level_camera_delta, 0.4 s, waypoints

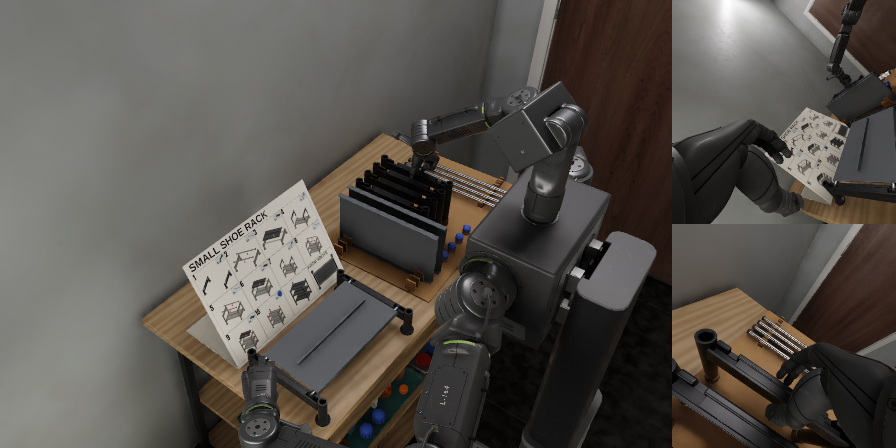R 240 1255 1624, -24 97 -4, 57 18 80, 32, tips 12 17 104, 20 62 105, 5 62 105, -8 34 56, -18 33 50. L -128 1127 795, -7 81 59, 7 59 -80, 41, tips 7 -5 104, 18 -58 106, 3 -59 105, -8 -34 56, -18 -33 50. Base. Camera 1407, 0 67 74, 100 0 0

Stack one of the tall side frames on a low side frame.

R500499500500499500471t501511500i498490500m498492500r500500500l500500500 L500501500500500500501t500500500i501499501m500500500r500500499l501500499 B500500500
